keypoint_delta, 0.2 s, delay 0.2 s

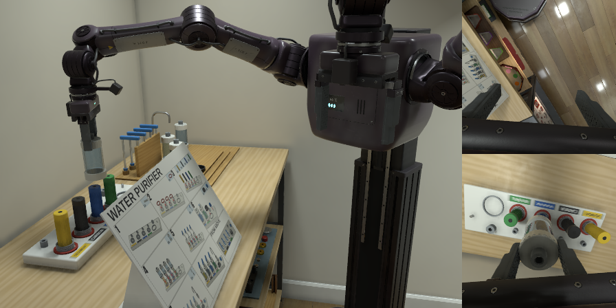R -382 330 1103, 1 100 0, 6 0 -100, 52. L 192 186 669, 0 100 0, 68 0 -74, 110. Base. Camera 1363, -1 32 95, 100 2 0

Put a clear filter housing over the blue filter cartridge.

R496514491497499489499499509 L500500500 B500500500
